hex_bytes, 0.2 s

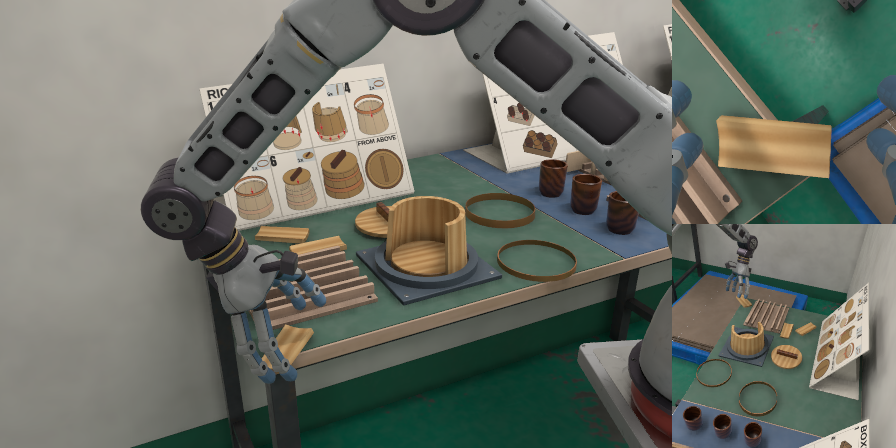R -83 508 707, 46 88 11, -29 27 -92, 110, tips 18 -63 147, 18 63 147, -18 63 147, -18 -63 147. Camera 562, -2 44 90, 100 5 0

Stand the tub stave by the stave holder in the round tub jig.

7F18AC7E0BA17468AA207800800800800800800800800800800800800
